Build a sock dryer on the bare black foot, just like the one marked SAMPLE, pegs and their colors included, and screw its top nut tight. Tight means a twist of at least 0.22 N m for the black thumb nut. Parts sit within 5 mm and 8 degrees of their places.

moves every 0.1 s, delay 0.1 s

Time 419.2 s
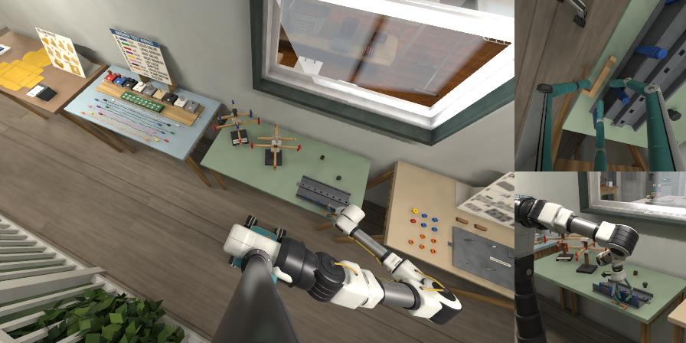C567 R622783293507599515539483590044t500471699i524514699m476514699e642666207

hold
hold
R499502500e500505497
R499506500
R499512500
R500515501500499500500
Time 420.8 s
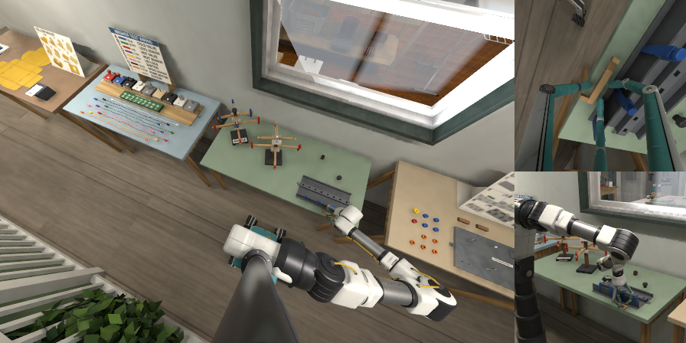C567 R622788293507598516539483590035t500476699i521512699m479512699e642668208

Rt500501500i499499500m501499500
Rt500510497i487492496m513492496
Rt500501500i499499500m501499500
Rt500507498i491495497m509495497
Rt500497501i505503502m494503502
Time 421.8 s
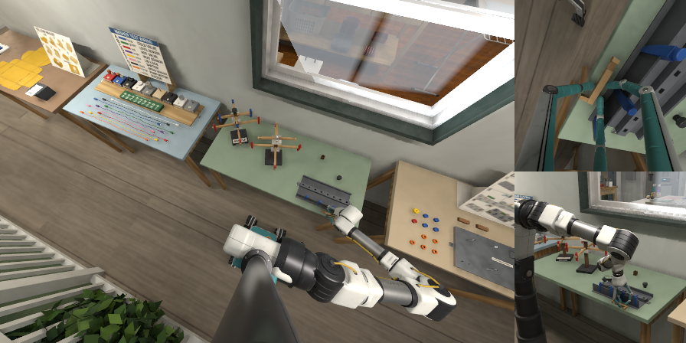C567 R623788294507598516539483590025t500481700i516509700m484509700e642669208

R499501500t500505500i494497500m505497500
Rt500499500i495496500m505497500
R499501500t500499500i495496500m505496500
Ri494495499m506495499
Ri498497499m506495499
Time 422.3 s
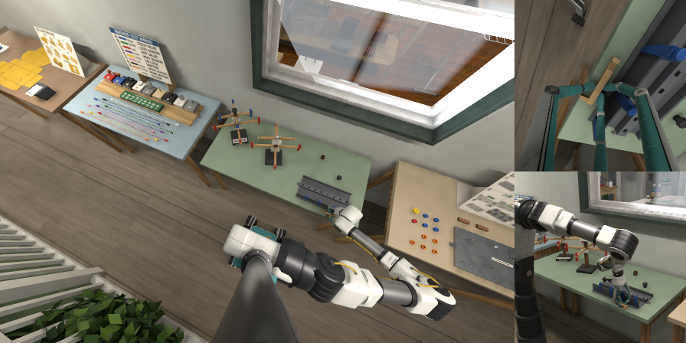C567 R623788294507598516539483591014t500483700i509507701m491507700e642669208

Ri499498499m506495499
Rt500501500i498497499m502497499
Rt500515495i480487491m518487491
Rt500530488i463477479m534478479
Rt500540481i456472469m544472469
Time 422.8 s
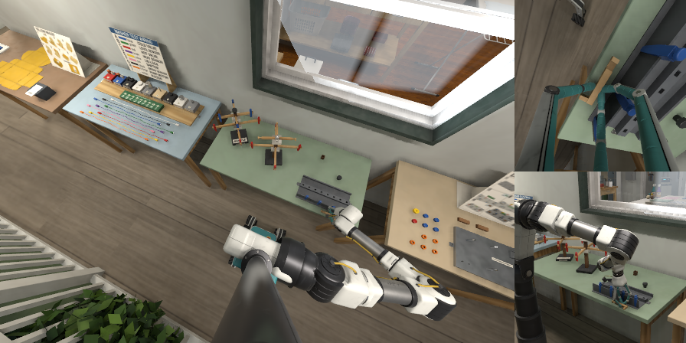C567 R623788294507598516539483590007t500483699i504505699m496505699e642669208

Ri456472469m544472469
hold
Rt500537483
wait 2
R498494500
R498487500
R499474500500499501500
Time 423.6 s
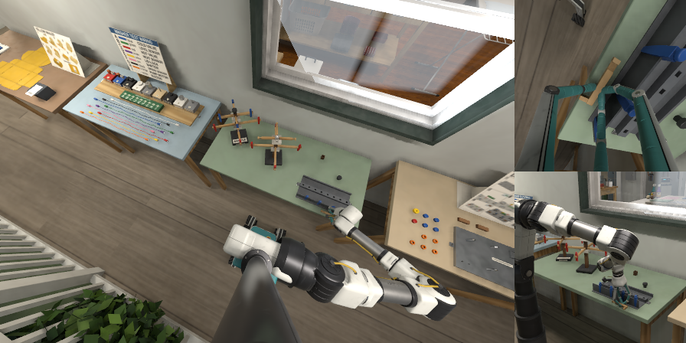C567 R623789293507598516539483591006t500485698i503505699m497505699e642669208

R500462499500496502500
R501447499500489507500
R500436501501481512500
R493435508502475517500
R484439517504472519500
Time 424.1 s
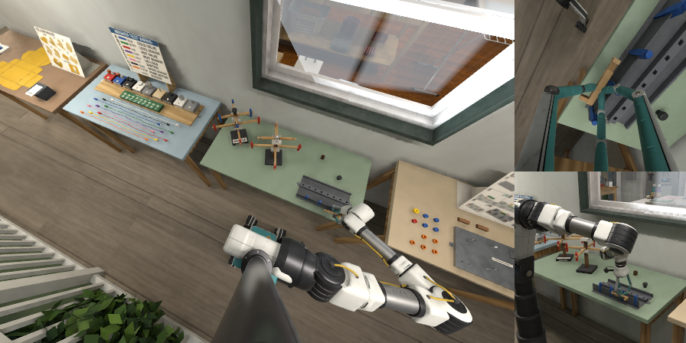C567 R623771294497599517529485595006t500485698i503505699m497505699e642661202

R471450530505471520500
R461459540507470520500
R452466547509471520500
R450469549510471520500e507513542
R448471550512472520500e506513546
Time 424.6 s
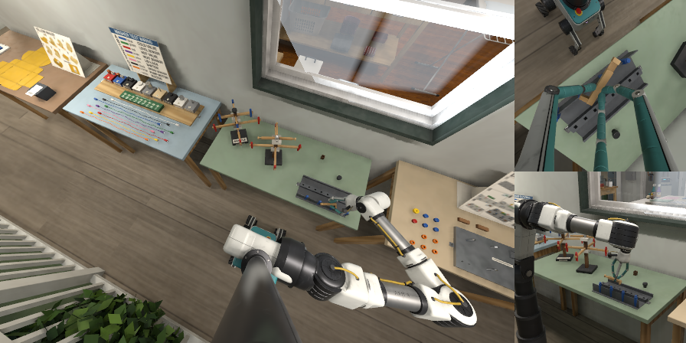C567 R608754306466592517495480598006t500485698i503505699m497505699e643658206

R448472550514473520500
R448473550515474520500
R448473551517475520500
R448473551518476520500
R447474551519478520500
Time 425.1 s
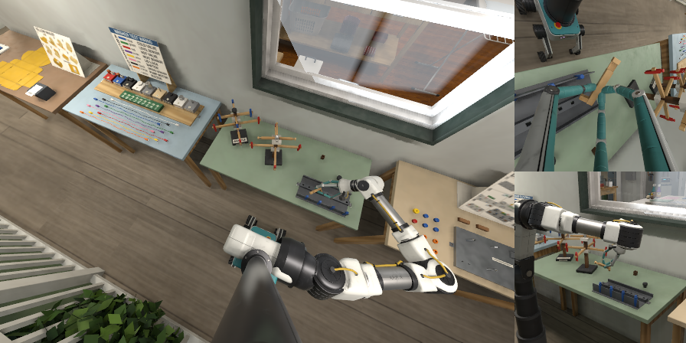C567 R587742325437576515470458586006t500485698i503505699m497505699e644664224

R447474550520479521500e490524552
R447475550522480521500
R447475550523482521500
R447475551524483521500
R446475551525485521500
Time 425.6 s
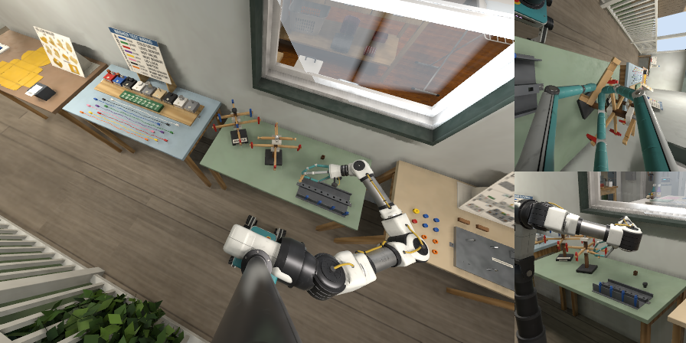C567 R565731344415552511465429561006t500485698i503505699m497505699e640674245

R446475551525486521500e466536555
R445476550526488521500e461536555
R445476550526489522500e455535556
R445476550527491522500e449534556
R446477550526493522500e443530557
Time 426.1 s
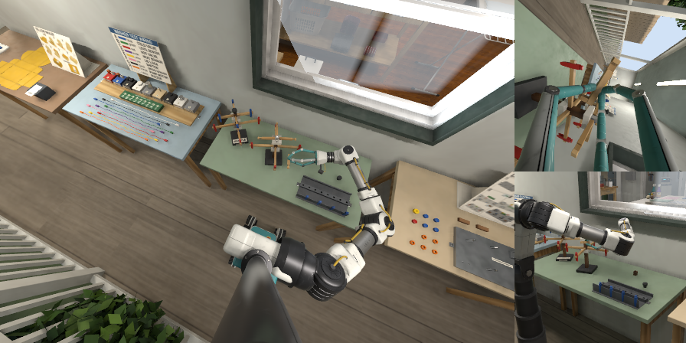C567 R544720364403522507481406527006t500485698i503505699m497505699e627688267

R455485548522495518500
R466494543516497514500
R480501533510499508500
R490505523
R496504513
